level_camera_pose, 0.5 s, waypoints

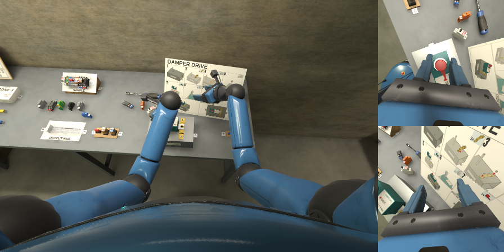R 62 676 564, -53 65 55, 72 0 70, 71. L -153 700 439, -39 88 26, 54 -1 84, 40. Base. Camera 881, 0 87 49, 100 0 0
R516669391447565555572500570071 L462675360461588526554499584040 B500500500

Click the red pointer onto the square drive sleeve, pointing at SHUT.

L463669359459587528555499584040
